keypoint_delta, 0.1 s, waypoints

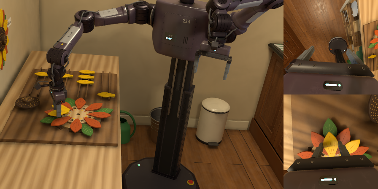R -318 903 1469, 0 100 1, -43 -1 90, 50. L 333 559 1303, 0 100 0, -93 0 37, 110. Base. Camera 980, 5 46 88, 99 -10 0

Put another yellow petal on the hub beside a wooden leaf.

R501503501492499508503499488 L499500500501500500501500500 B500500500
